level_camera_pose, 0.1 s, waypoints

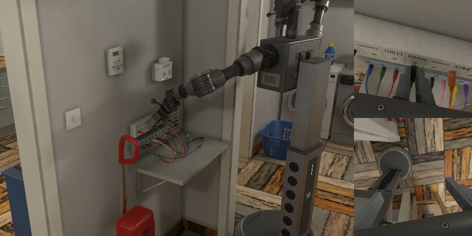R 661 300 2427, 0 100 0, 45 0 89, 110. L -138 755 2001, -55 77 32, 51 1 86, 10. Base. Camera 966, 0 34 94, 100 0 0
R665575857500600500545500589110 L465689750445577532551501586010 B500500500

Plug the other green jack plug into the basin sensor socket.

L463689751446577533552500586000
